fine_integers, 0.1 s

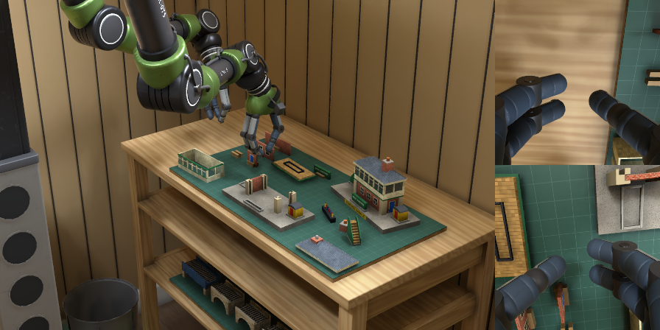R 541 24 94, -7 -8 -99, -100 0 7, 17, tips 0 -18 145, 12 16 147, -12 16 147. L 574 269 92, 0 0 -100, -7 -100 0, 18, tips 0 18 145, 12 -17 147, -12 -17 147. Base. Camera -471 -1318 862, 53 73 -44, 81 -59 -1
54098,2415,9362,21448,-21490,171,1685,0,-1774,14528,1151,1608,14678,-1151,1633,14664,57438,26896,9169,-31393,1125,24,1759,0,1788,14527,1151,-1685,14654,-1152,-1678,14663,0,0,0

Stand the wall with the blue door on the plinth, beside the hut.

56056,8612,8064,21765,-21761,-540,1741,0,-1797,14567,1151,1648,14716,-1152,1676,14702,57464,26893,9147,-31390,1125,30,1736,0,1719,14521,1151,-1640,14648,-1152,-1652,14656,-14,1,0
